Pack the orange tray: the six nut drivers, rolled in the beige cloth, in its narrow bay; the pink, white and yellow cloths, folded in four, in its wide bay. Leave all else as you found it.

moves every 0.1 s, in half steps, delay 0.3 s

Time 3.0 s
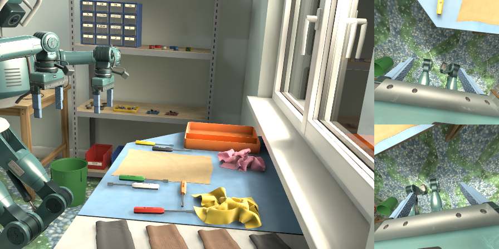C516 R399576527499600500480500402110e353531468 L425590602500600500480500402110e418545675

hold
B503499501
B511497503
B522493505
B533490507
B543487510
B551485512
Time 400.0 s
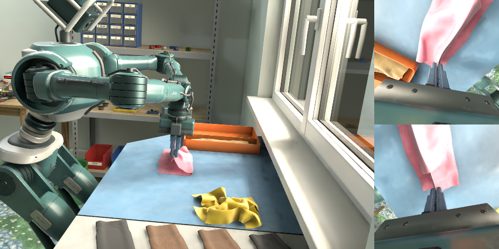C516 R499609534495600500600505493002e471541466 L497610582496600500403496475002e481545653

R512490499501498512500e504502509 L520488510498522511500
R504494499501498512500e504502509 L510494507500514513500
R496502501501498512500 L499502506500508513500
R487510502501500514500 L491510504500504513500
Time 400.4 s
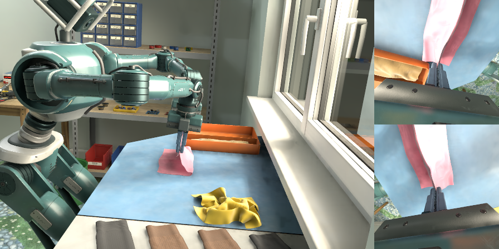C516 R503605534488599501599512495002e472540468 L504605585488599501401489496002e481544653

R481514502501500514500 L485514504501502514500
R478516501502500516500 L481516505502502516500
R476522501501500517500 L475522504501502517500
R472524503501500517500 L471526505499502518500
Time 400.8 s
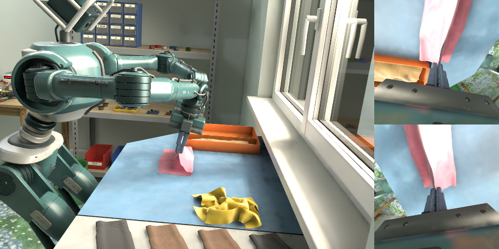C516 R502606534478598502598522496002e473541470 L504606586479598501402479502002e482545652

R468528504502500519500 L466528505500502520500
R468526501502500519500 L468526504502502519500e500516497
R480518500 L478518501e502504496
R493506500500500503500
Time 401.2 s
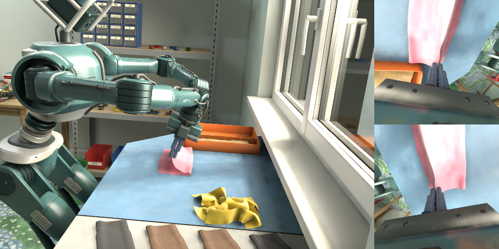C516 R497610535468595503595532496002e474545471 L499610587467594502406467503002e482549651

hold
hold
hold
R490512500499500498500 L492512499
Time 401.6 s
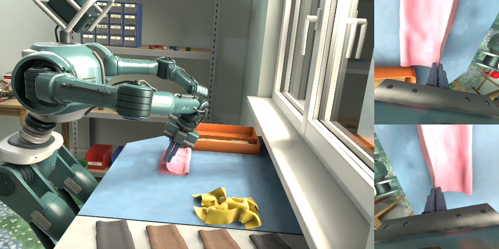C516 R492614535460591503591540497002e474549471 L494614587460591503409460504002e482551651

R480522497499500496500e497498492 L482522496500500497500
R480526497498502494500e494502489 L479524496500502493500
R486522498498502491500e496502491 L485522497498502491500
R490520500499500488500 L492520499499500488500
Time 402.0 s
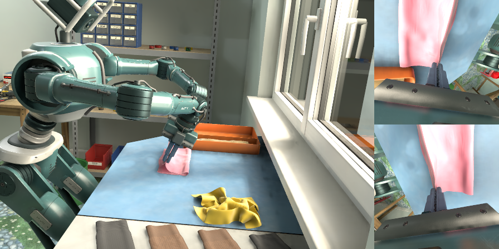C516 R491616535461592503592540496002e474549471 L493616587460592503408460503002e482551651

R497514500501500484500 L497516500498500484500
R500512500500500480500 L500512500497500480500
R500512500499500478500 L502512499499500478500
R501510502497500477500 L502510499499500476500
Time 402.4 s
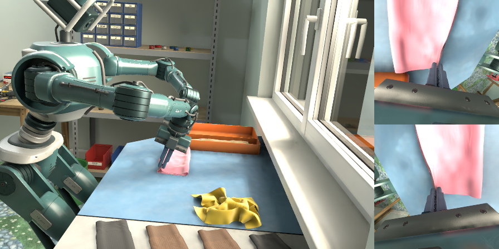C516 R488620535468595502595532495002e473549469 L490620587468595503405468504002e481552653

R503508500498500474500 L503508500498500474500
R502508499498500471500 L501506502499500473500
R502506499498500474500 L501504502499500473500
R500504500499500486500 L503502500499500483500
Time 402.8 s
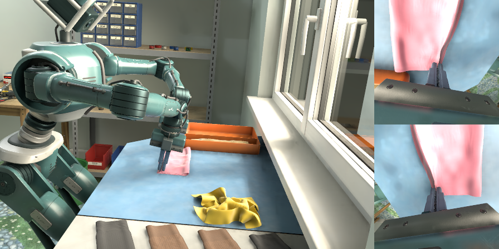C516 R488623535485599501599515495002e471548466 L490623586485599501401485505002e480552656

R500502500501500494500
L500502500500500500500
hold
R500502500498500501510 L500502500500500500510
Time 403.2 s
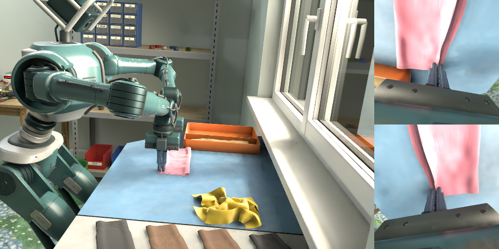C516 R488624535500600500600500495002e470547465 L491623587500600500400500505002e478551658

R503502500498500501507 L503500500500500500507
R504502499500500500514 L504500499500500500511
R507502500 L507500500
R507502500500500500510 L507502500500500500514
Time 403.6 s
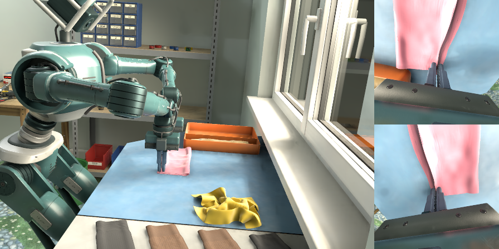C516 R488624535500600500600500495007e470547465 L491623587500600500400500505009e478551658

R507502500 L507502500
R506502501500500500507 L506500498500500500507
R507502500 L507500500
R507500500500500500507 L507500500500500500506
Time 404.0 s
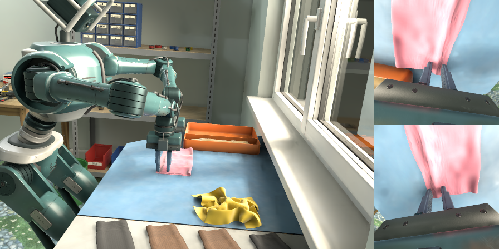C516 R490624535500600500600500495023e471547465 L492624587500600500400500505023e478551658

R507500500 L507500500
R506500501 L506500501
R503496500 L503496500
R502488499 L502486499
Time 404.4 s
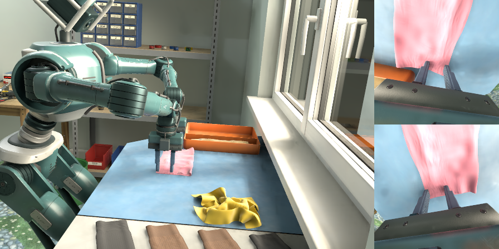C516 R491624534500600500600500495036e471547465 L493623586500600500400500505035e479551657

R504468499e498478497 L500468500
R506450498e495466494 L499452498
R511434494 L500438493
R514432492 L498436487
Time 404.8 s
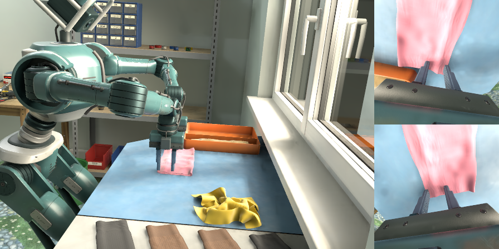C516 R492622534500600500600500495036e471546465 L494622586500600500400500505035e479551657

R511456494 L497460490
hold
R502500499 L500500500
L500500500
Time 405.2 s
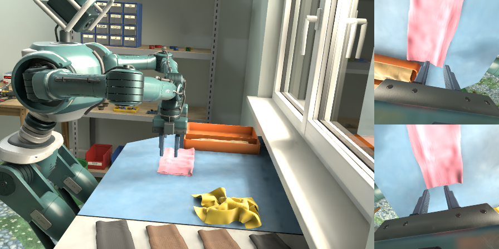C516 R494608533500600500600500495036e469539464 L494608584500600500400500505035e479545657

hold
hold
R511498502502486503500 L497500500500488500503e500494500
R522496503502470506503 L492500496499474498504
R526496505500466507500 L489500496499470498500
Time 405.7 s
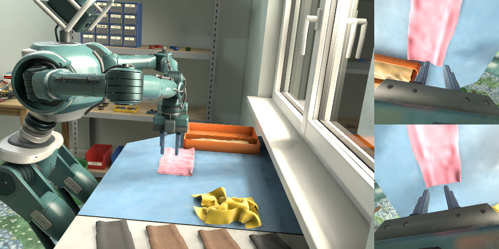C516 R495608533500600500600500495036e469538463 L494608584500600500400500505035e479544657

R526498505500466507500 L489500496499470498500
R525498506502466506500 L491500494500468497500
R523498507503468508504 L491500492500468497503
R524498509503468508500 L493500490499470498500
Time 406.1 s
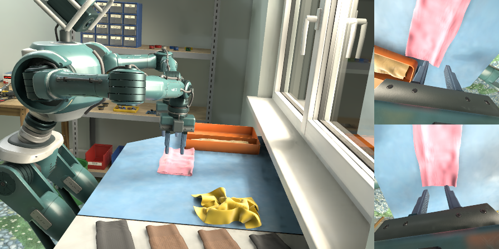C516 R499607534495600500599505516039e470539465 L492608584501600500401501487039e479544657

R526498511504466505500 L493500490499470498500
R523498510504466505500 L493500490498468497500e502494496
R520498510505466506503e510500523 L493498490498468497504
R520498513505466506500 L493498488497468500500
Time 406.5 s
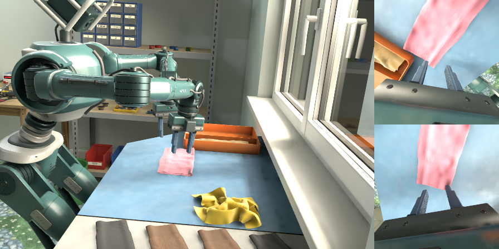C516 R505606535489599501591509540043e473541469 L490608582503600500407503463042e480544656

R520498513506468505500 L495500486497468500500
R515502513506468505500 L495502486499468498500
R514498515506466505504 L495500486499468498504
R512500516506466505500 L496500488497466500500
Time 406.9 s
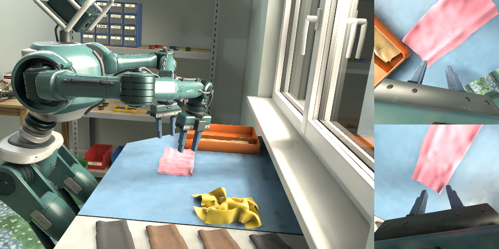C516 R509606538484599501577512562046e475542475 L489608580504600499419503442046e480543654

R509502518506468505500 L498500484497466500500
R506502521506470505500 L500502480498466501500
R504504525508470504505 L500504480498466501504
R503508528508468504500 L500506477497466500500
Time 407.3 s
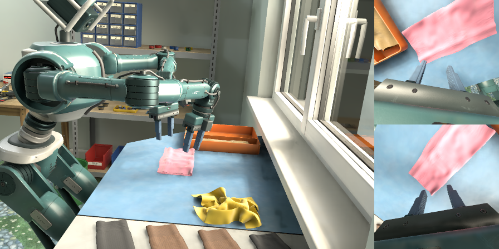C516 R512606541479598502558511580050e477544480 L488608577505600499437503423050e482543651

R503508528508470504500e509504536 L501508474497466500500
R503508530508470504500 L502508473497466500500
R504510532508470504504 L502508473497468500504
R503512533508470504500 L504512472498468501500
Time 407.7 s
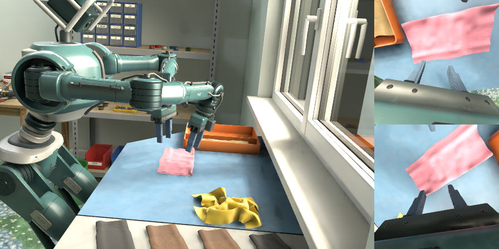C516 R513607547475597502537508593055e479547486 L488609572505600500459502409054e484545647

R503514533508472504500 L503514470498468501500
R503518528507480502500 L503514475497474500500e508506474
R501520522506486501500 L505518481499482498500e506504478
R497526515503492500500 L506526485
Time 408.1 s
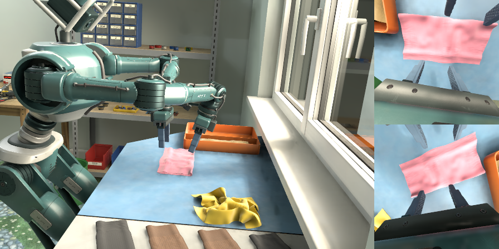C516 R514610554471596502515503599059e481549495 L488611566505600500483501401058e486547641

R493534510 L507534490
R492534506 L505534494
R492532503 L504530495
R497526502 L502524496
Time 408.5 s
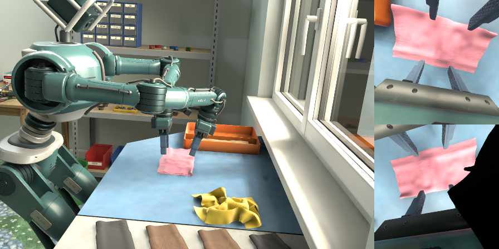C516 R514615558470595502505499600059e481552500 L490616561506600500494500400058e487548635

R496520501 L502516499
R497514500 L501512502
R500512500 L500508500
L500504500
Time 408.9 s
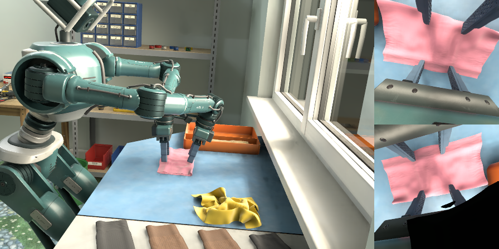C516 R513621559470595502506499600059e481556501 L490622560505600500494500400058e487552634

R500502500 L500502500
hold
hold
R500502500 L500502500
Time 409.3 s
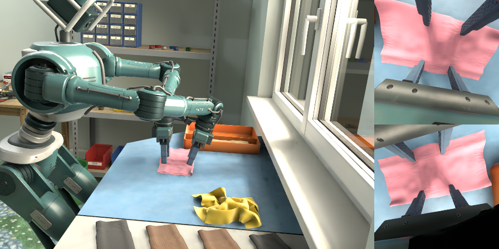C516 R512623559470595502506499600059e481558501 L490623560506600500494500400058e487553634

L500504500
hold
hold
R500504500
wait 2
R500504500500500500494 L500504500498498501495
hold
L500504500500500500500
hold
R498504501500500500493 L500504500500500500493
hold
